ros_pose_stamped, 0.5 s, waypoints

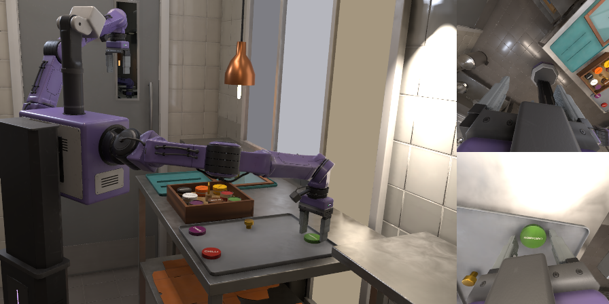R 410 -680 28, 0 0 -100, -21 -98 0, 66. L 499 309 472, 0 0 -100, 0 -100 0, 94. Base. Camera -774 -1154 561, 81 55 -22, 57 -82 4
right_pose: {position: {x: 0.4104, y: -0.6798, z: 0.0278}, orientation: {x: 0.994, y: -0.108, z: -0.002, w: 0.000}}
right_gripper: {position: 0.0661}
left_pose: {position: {x: 0.4989, y: 0.3088, z: 0.4721}, orientation: {x: -1.000, y: 0.000, z: 0.000, w: 0.000}}
left_gripper: {position: 0.0940}
base: {forward: 0.0000, left: 0.0000, turn_left: 0.000}

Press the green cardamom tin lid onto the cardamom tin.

right_pose: {position: {x: 0.4104, y: -0.6798, z: 0.0178}, orientation: {x: 0.994, y: -0.108, z: 0.000, w: 0.000}}
right_gripper: {position: 0.0451}
left_pose: {position: {x: 0.4984, y: 0.3099, z: 0.4713}, orientation: {x: -1.000, y: 0.000, z: 0.000, w: 0.000}}
base: {forward: -0.0001, left: 0.0000, turn_left: 0.001}
